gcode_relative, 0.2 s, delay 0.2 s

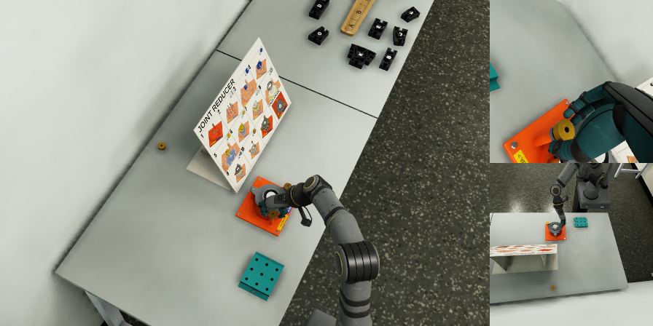R 403 -289 81, 0 0 -100, 97 26 0, 32, tips 13 17 105, 18 62 106, 4 62 106. Base. Camera 212 411 1598, 20 -47 -86, -89 -46 4

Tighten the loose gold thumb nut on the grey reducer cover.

G91 G1 X5.8 Y3.0 Z-0.1 A0.0 B0.0 C0.0 S35.2
